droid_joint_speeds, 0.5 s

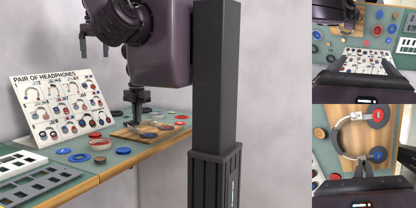R joints 95 42 -114 134 -72 -12 91, 297 -138 76, 0 1 -100, -100 1 0, 8. L joints 147 -3 -124 91 -50 56 -172, 440 -58 341, 0 0 -100, 0 100 0, 110. Torso joints 785. Base. Camera -443 804 375, 55 -81 -20, -83 -56 -1

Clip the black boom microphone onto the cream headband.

[-0.07, 0.03, -0.04, -0.04, 0.07, -0.08, -0.07, 1.00, 0.00, 0.00, 0.00, 0.00, 0.00, 0.00, 0.00, 0.00, 0.000, 0.000, 0.000, 0.000]
